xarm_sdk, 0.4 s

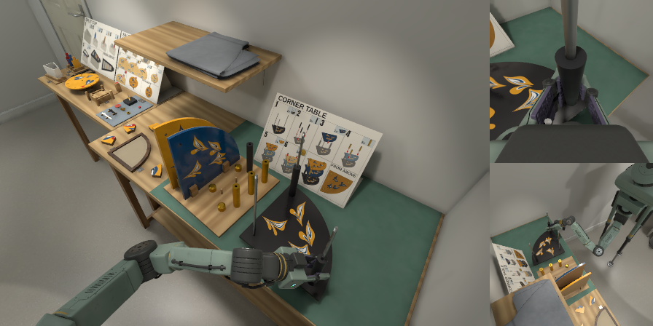R 706 -443 892, 51 -66 -56, -79 -61 -1, 24. Base. Camera 353 -385 1604, 64 30 -71, 42 -91 0
arm.set_servo_cartesian([706.0, -443.4, 892.5, -178.6, -56.2, -53.8])
arm.set_gripper_position(169)
base.move(0.0, 0.0, 0.0)

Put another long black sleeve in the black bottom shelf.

arm.set_servo_cartesian([705.9, -443.5, 892.7, -178.6, -56.1, -53.8])
arm.set_gripper_position(312)
base.move(0.1, 0.2, 0.0)
